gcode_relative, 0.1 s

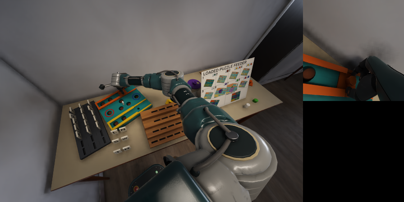R 693 -170 53, -5 -8 -100, 97 -25 -3, 18, tips 14 24 124, 16 69 126, 6 45 68, -10 41 61, -21 40 55. Base. Head -34 54. Camera 115 -45 689, 48 -33 -82, -57 -82 0

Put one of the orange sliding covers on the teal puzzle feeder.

G91 G1 X0.1 Y0.0 Z6.0 A0.0 B0.0 C0.0 S17.7
M100 (ring) 0.1 0.1 1.9
